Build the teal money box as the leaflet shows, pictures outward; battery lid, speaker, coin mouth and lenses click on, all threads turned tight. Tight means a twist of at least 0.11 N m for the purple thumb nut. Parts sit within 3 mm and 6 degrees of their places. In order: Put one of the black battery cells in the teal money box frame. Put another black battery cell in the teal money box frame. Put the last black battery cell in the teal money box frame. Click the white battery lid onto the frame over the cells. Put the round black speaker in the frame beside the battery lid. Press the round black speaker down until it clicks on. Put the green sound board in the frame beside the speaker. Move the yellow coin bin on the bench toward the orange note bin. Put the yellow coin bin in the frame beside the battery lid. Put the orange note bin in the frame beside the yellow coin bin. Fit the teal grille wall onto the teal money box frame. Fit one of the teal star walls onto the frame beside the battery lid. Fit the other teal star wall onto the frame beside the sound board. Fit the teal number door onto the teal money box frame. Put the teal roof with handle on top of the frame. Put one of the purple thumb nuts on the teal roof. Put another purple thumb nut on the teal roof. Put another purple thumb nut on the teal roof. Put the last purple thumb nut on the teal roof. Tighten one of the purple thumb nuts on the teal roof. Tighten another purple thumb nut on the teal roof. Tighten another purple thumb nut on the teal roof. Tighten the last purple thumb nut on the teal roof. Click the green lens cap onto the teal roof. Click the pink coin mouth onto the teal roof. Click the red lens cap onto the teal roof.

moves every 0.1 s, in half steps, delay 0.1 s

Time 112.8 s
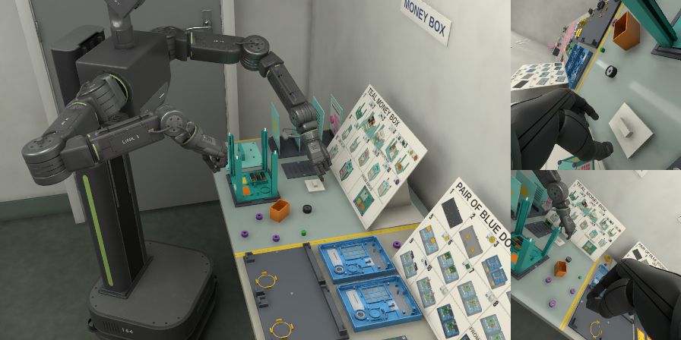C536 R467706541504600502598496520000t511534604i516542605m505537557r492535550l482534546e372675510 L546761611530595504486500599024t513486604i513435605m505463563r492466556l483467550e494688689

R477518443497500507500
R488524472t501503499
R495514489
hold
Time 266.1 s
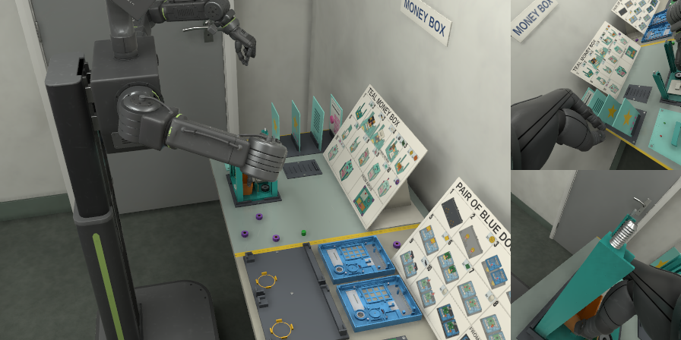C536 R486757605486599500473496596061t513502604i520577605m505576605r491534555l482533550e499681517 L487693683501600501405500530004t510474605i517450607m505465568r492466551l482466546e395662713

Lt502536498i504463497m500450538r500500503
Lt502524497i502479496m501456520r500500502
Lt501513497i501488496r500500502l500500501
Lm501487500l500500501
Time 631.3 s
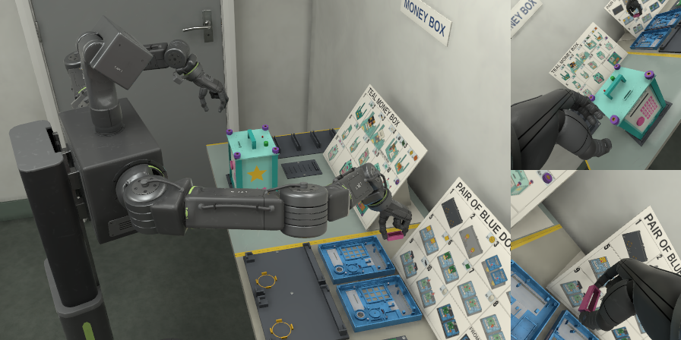C536 R582738515504599484597500523023t513515604i513564605m505538553r491535547l482535543e518670456 L462707628500600500400500503030t513482604i520440605m505440605r492466556l482467550e364674631

R415476577500464500500e499482506
R405474584500460500500e499476513
R400474587500458500500
R398474588500456500500
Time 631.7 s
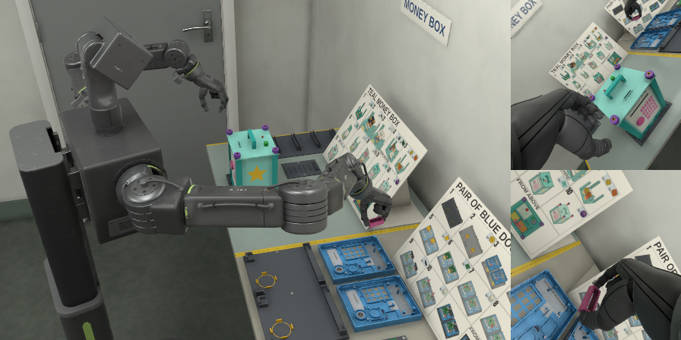C536 R569734528508598485591499542023t513515604i513564605m505538553r491535547l482535543e518666457 L462707628500600500400500503030t513482604i520440605m505440605r492466556l482467550e364674631

R398474588500456500500
R399472590500456500500e501484540
R399472590501456502500e500482546
R399472590501456502500e499480547
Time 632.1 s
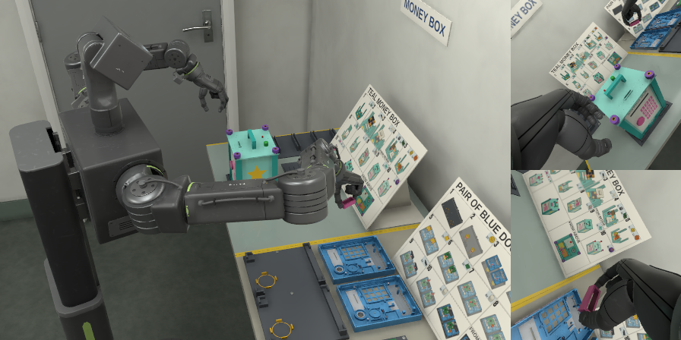C536 R552730543512598487577499564023t513515604i513564605m505538553r491535547l482535543e518663463 L462707628500600500400500503030t513482604i520440605m505440605r492466556l482467550e365674631

R398472588501456502500e498484553
R398472588500456500500e496484557
R398472588502456499500e494484561
R400474587500456500500e491486567
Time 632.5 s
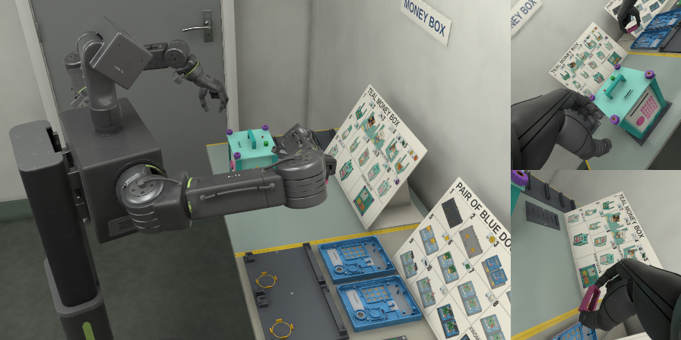C536 R536725559515598490559499581023t513515604i513564605m505538553r491535547l482535543e517660472 L462707628500600500400500503030t513482604i520440605m505440605r492466556l482467550e365674631

R400474587501458502500e489490568
R401472589501458502500e486492574
R400472587503456500500e481488574
R400472587502456499500
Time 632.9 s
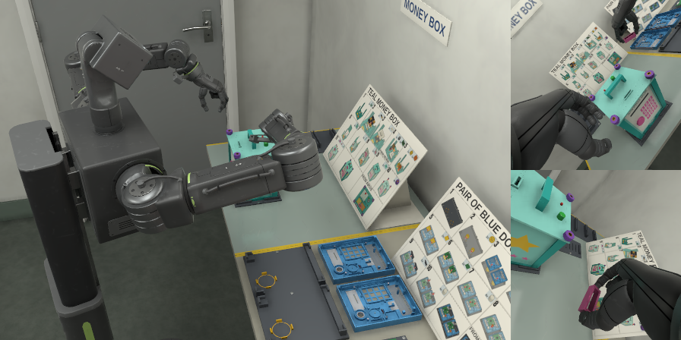C536 R519721574517598494537499593023t513515604i513564605m505538553r491535547l482535543e515658484 L462707628500600500400500503030t513482604i520440605m505440605r492466556l482467550e365674631

R400472587502456499500
R400472587503456500500t502516497r500501500
R401472589501456502500
R401472589501456502500
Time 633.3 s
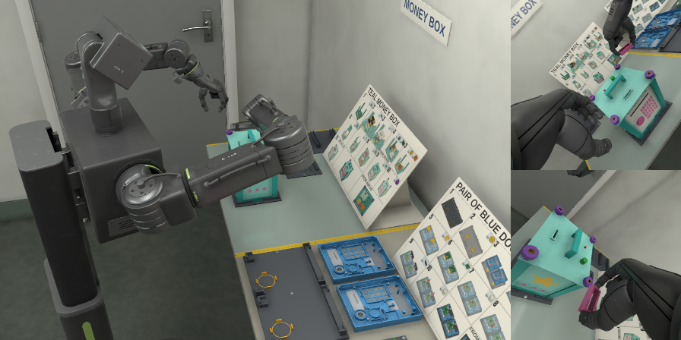C536 R503716589518598499512499599023t513515604i513564605m505538553r491535547l482535543e511657497 L462707628500600500400500503030t513482604i520440605m505440605r492466556l482467550e365674631

R401476586503458500500
R407494580503460500500
R419514569502466499500e465558568
R443534547502476499500e477576550
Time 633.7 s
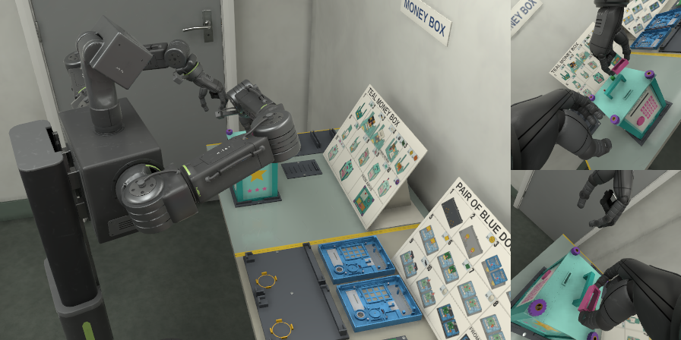C536 R487714604518598503488499599023t513515604i513564605m505538553r491536547l482535543e504661510 L462707628500600500400500503030t513482604i520440605m505440605r492466556l482467550e365674631

R468546525e487578531
R489536508503494500500
hold
R498506497
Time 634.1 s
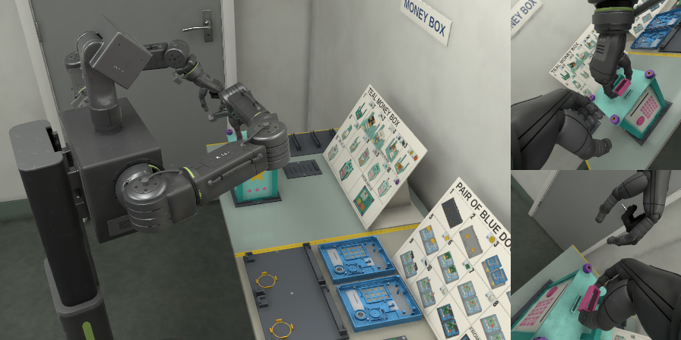C536 R481720609517598505480499598023t513515604i513564605m505538553r491536547l482535543e503671513 L462707628500600500400500503030t513482604i520440605m505440605r492466556l482467550e365674631

hold
hold
hold
hold
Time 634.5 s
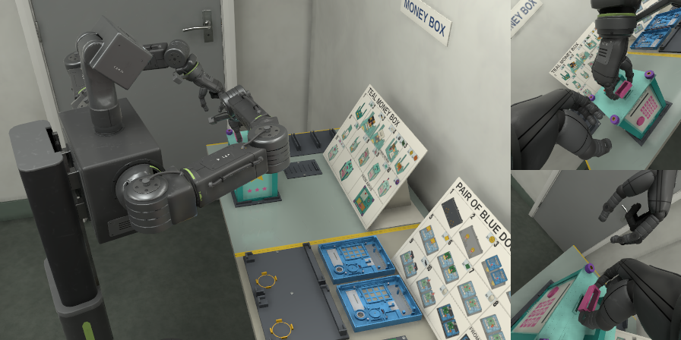C536 R481721609517598506479498598023t513515604i513564605m505538553r491536547l482535543e503671513 L462707628500600500400500503030t513482604i520440605m505440605r492466556l482467550e365674631

hold
R501498494
hold
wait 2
R502512499498500504500e497524507
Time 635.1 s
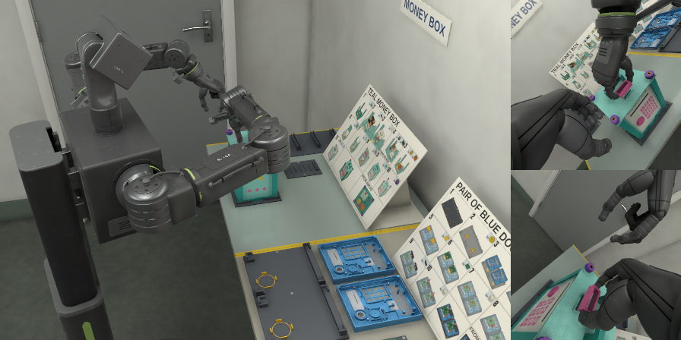C536 R482721609517598506480498598023t513515604i513564605m505538553r491536547l482535543e503671513 L462707628500600500400500503030t513482604i520440605m505440605r492466556l482467550e365674631

R503524500495500506500e495540506
R503526500495500506500e492544510
R502520499496500505500e495530503
R499514496
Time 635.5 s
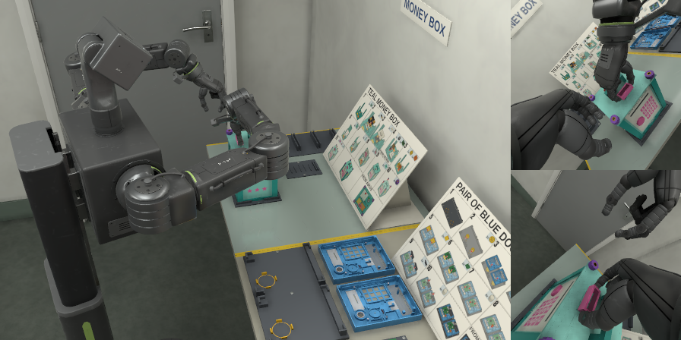C536 R482724610514599503480500598023t513515604i513564605m505538553r491536547l482535543e502677514 L462707628500600500400500503030t513482604i520440605m505440605r492466556l482467550e365674631

R500510493
R501506494502494499500
R503502498502492499500
R501502502500498500500
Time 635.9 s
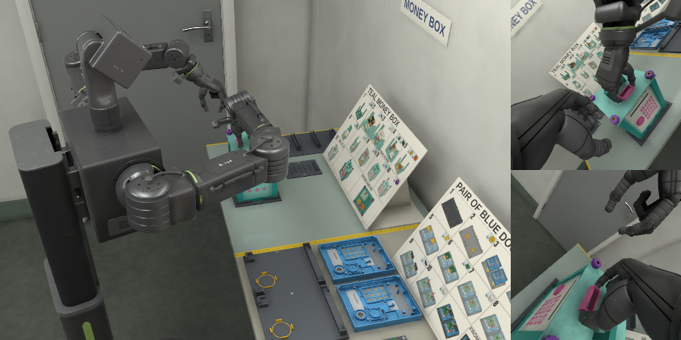C536 R482726609514599503477500597023t514515604i513564605m505538553r491536547l482535543e503678513 L462707628501600500400501503030t513482604i520440605m505440605r492466556l482467550e365673631

R500502503500506500500
R495502503500512500500
R494502502500510500500
R493500497500502500500t499516497
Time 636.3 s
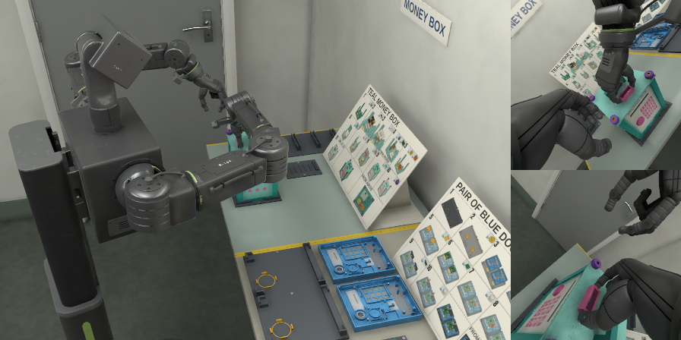C536 R482726610514599503481500598024t514514605i513563605m505538553r491536547l482535543e502678514 L462707628500600500400501503030t513482604i520440605m505440605r492466556l482467550e365673631

R495500493500492500500
R499500491500488500500
R501500492
R503500493500502500500
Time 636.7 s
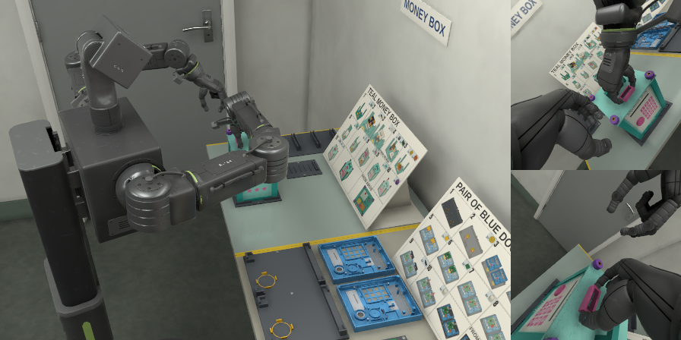C536 R482726609513599503477500597023t512515604i513564605m505538553r491536547l482535543e502679514 L462707628500600500400500503030t513482604i520440605m505440605r492466556l482467550e365673631

R504500495500510500500
R505500497
R504500499
R503500500500498500500
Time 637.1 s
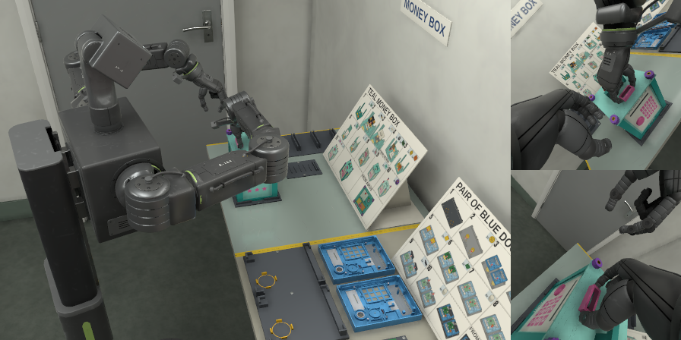C536 R482726609513599503481500598023t513515604i513564606m505538553r491536547l482535543e502679514 L462707628501600500400501503030t513482604i520440605m505440605r492466556l482467550e365673631

R500500500500494500500
R497500500
hold
R498500497500500500500
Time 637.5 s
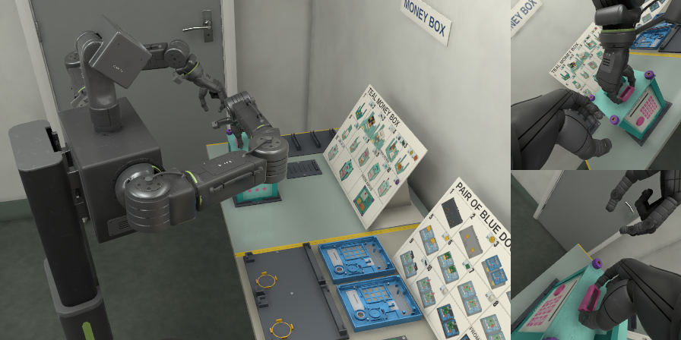C536 R482726610513599503479500598023t513515604i513564605m505538553r491536547l482535543e502679514 L462707628500600500400500503030t513482604i520440605m505440605r492466556l482467550e365673631

R499502496500502500500
hold
hold
R500500497
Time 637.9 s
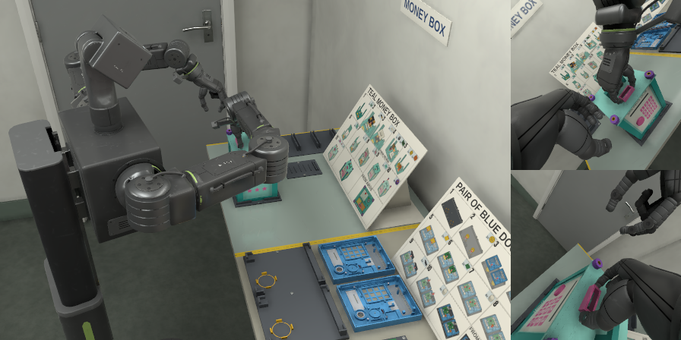C536 R482726609513599503479500598023t513515604i513564605m505538553r491536547l482535543e502679514 L462707628501600500400501503030t513482604i520440605m505440605r492466556l482467550e365673631

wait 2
Rt501512498i501488498
Rt500504500i500496500
Rt500499500i500501500
Rt500499500i500501500
Rt500498500i500502500
Rt500498500i500502500
Rt500495500i500505500m500500501r500499501l500500501
Rt500496500m500499505r500499504l501498502
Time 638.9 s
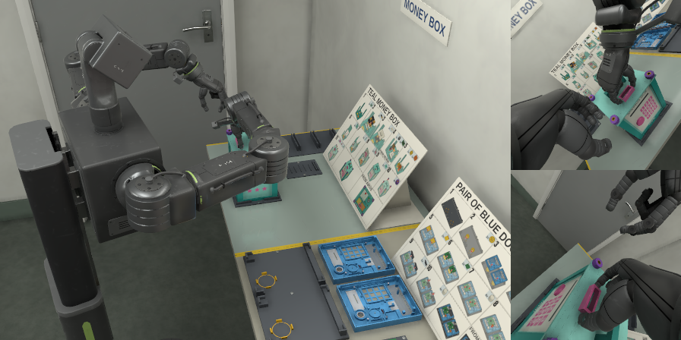C536 R482727609513599503479500598028t513512605i513567606m505538553r491536547l482535543e502679514 L462707628500600500400500503030t513482604i520440605m505440605r492466556l482467550e365673631

Rt500498500i500504500m500498506r500499503l500499503
Ri500503500m500499506r500499506l501498504
Rm500500505l500499505
R499488496
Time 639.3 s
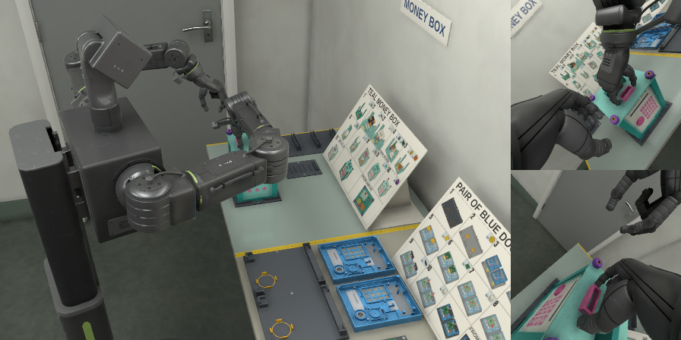C536 R482727610513599503479500598032t513509605i513571606m505536559r492534552l482533546e502679514 L462707628500600500400501503030t513482604i520440605m505440605r492466556l482467550e365673631

R499476496i500499500m500500503r500500502
R500468497i500498500
R500470497m500500501r500500501e500478503
R500480497e500484500
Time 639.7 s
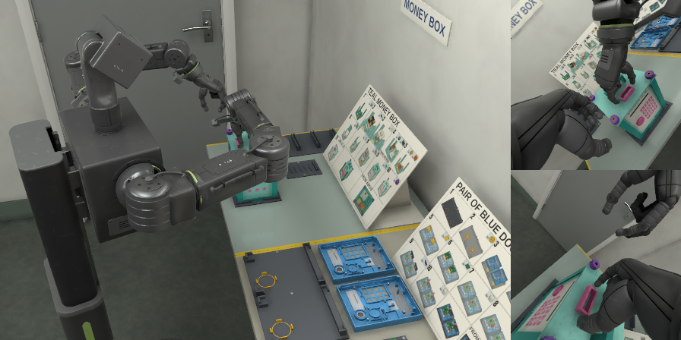C536 R482723609513599503479500598032t513509605i513571606m505536562r492534555l482532549e502677514 L462707628500600500400500503030t513482604i520440605m505440605r492466556l482467550e365673631

R500488497500502500500t500502500i500499500
R500494497501512502500t500504500i500496500
R500496497502524506500t500504500
R500498497501536509500t500504500i500496500
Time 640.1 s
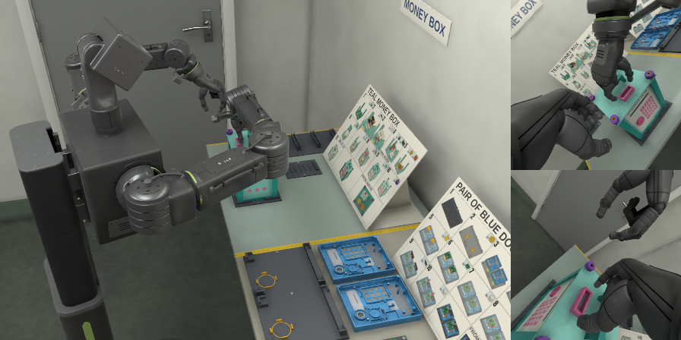C536 R482721610513599502483500599028t513511605i513568606m505536563r492534555l482532550e503675514 L462707628500600500400500503030t513482604i520440605m505440605r492466556l482467550e365674631

R500498497502542510500t500504500i500495500
R499498498504546512500t500504500i500495500
R499498496504546512500t500504500i500494500
R499496496505546511500t500504500i500494500
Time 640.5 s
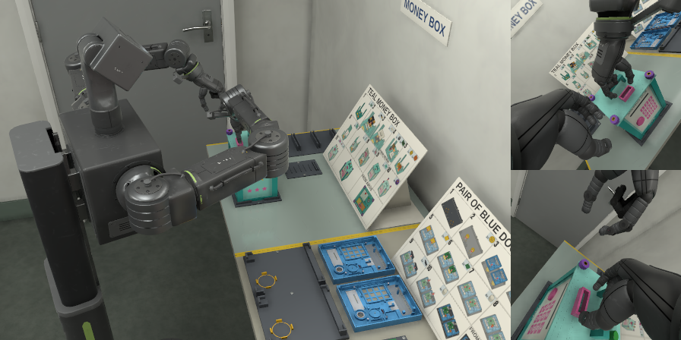C536 R482721610507600501507498600021t513516605i513563606m505536563r492534555l482532550e502675514 L462707628500600500400501503030t513482604i520440605m505440605r492466556l482467550e365674631

R499496496505546511500t500504500i500494500
R499496496507548510500t500504500i500494500
R500496497508548511500t500505500i500494500
R500498497510548510500t500505500i500493500
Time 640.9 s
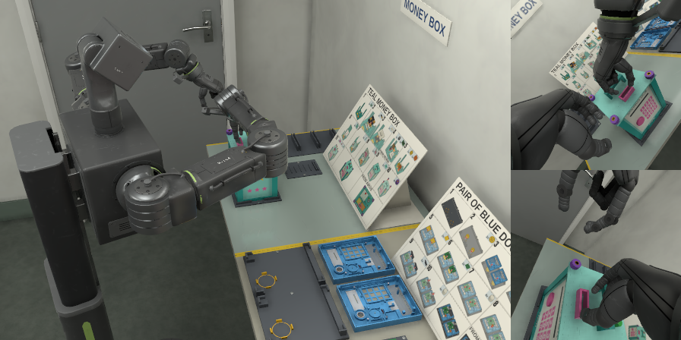C536 R482721609501600503534497594014t513520605i513556606m505536563r492534555l482532550e502675515 L462707628500600500400500503030t513482604i520440605m505440605r492466556l482467550e365674631

R499498496509546509500t500505500i501493500
R499496496510546508500t500505500i501493500e491500509
R499496496510546508500t500505500i501493500
R499496496510548508500t500505500i501493499
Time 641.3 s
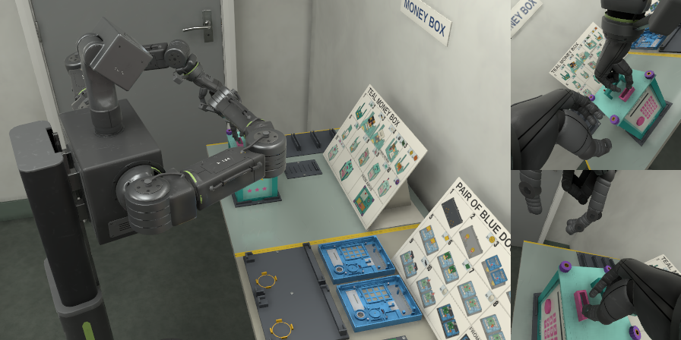C536 R482721609497600509558494581004t513526605i514548606m505536563r492534555l482532550e500676516 L462707628500600500400500503030t513482604i520440605m505440605r492466556l482467550e365673631

R498500494510548508500t499505500e485492518
R499498496511546505500t499506500e485480518
R499498496512546504500t500506500i500499500
R499496496512546504500t500506500e482488520
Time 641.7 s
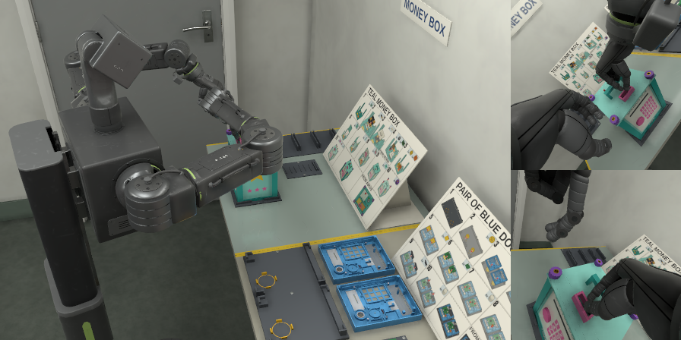C536 R482721609496599516578493562000t512531605i514542605m505536563r492534555l482532550e498674519 L462707628500600500400500503030t513482604i520440605m505440605r492466556l482467550e365674631

R497496495512548504500t500505498i500496499e474472526
R497496495512548504500t501510496i501490496m500500498r500500498l500501499e467452530
R498498494513546501500t501507498i501493498m500500497l501501498e463440531
R499502496510540500500t501506498r500500497e463452528
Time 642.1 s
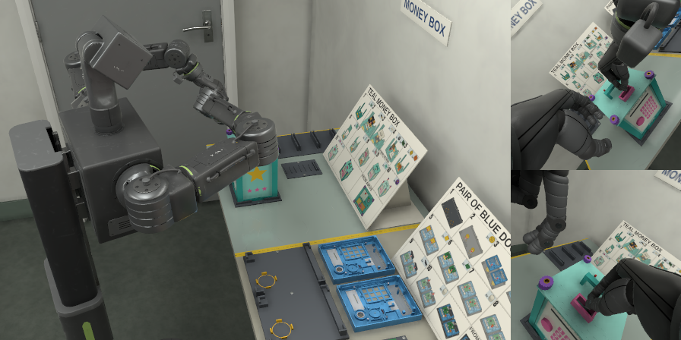C536 R482720609500597524592491538000t512534604i514542605m505536562r492534554l482533549e494668523 L462707628500600500400500503030t513482604i520440605m505440605r492466556l482467550e365674631

R499508496509532499500m500500497l501500498e467466523
R499508496i501495498r500500498l500500498e477480516
R500504497503510500500m500500498r500501498
R499502496t501505498
